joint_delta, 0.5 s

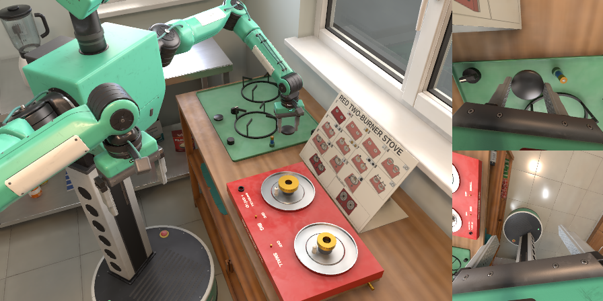R joints 117 65 -88 123 -65 106 -101, 422 -299 483, -1 0 -100, -30 -95 0, 110. L joints 56 84 -87 105 77 -62 -30, 428 530 75, 0 0 -100, -82 -58 0, 57. Torso joints 757. Base. Camera 876 -677 1055, -40 65 -65, 87 49 -6

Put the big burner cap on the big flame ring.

R500500500499500500500500 L593435505572496382623490 B500500500
